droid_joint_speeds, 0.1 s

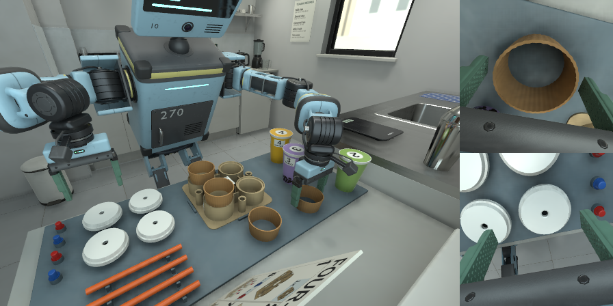R joints 135 79 -100 129 -84 92 -127, 379 -356 139, 0 0 -100, -5 -100 0, 94. L joints 113 20 -90 64 -95 86 -139, 630 147 44, 0 1 -100, -5 -100 -1, 103. Torso joints 379. Base. Camera 883 -322 446, -71 51 -48, 58 82 1

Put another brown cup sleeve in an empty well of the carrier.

[0.00, 0.00, 0.00, 0.00, 0.00, 0.00, 0.00, 0.14, 0.00, -0.01, 0.00, -0.01, 0.00, 0.00, -0.01, 0.31, 0.000, 0.000, 0.000, 0.00]
